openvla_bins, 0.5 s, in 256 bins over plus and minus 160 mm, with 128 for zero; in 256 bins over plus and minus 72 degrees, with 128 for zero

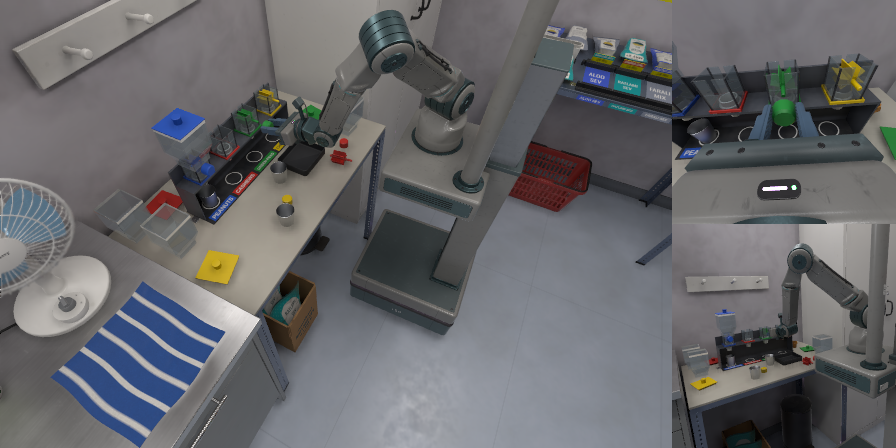R -213 -312 1186, -85 -21 48, 47 -71 53, 33. Base. Camera 940, 0 -60 -80

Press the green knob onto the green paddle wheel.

126 127 128 128 128 128 57 128 128 128
